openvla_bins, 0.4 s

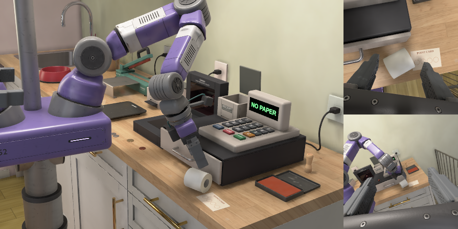R -303 -55 840, 89 -7 46, 44 46 -77, 94. L 72 115 1220, 39 84 39, 20 34 -92, 76. Camera 606, 2 -95 -33

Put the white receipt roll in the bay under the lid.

128 128 128 128 128 128 255 128 126 126 133 78 99 210
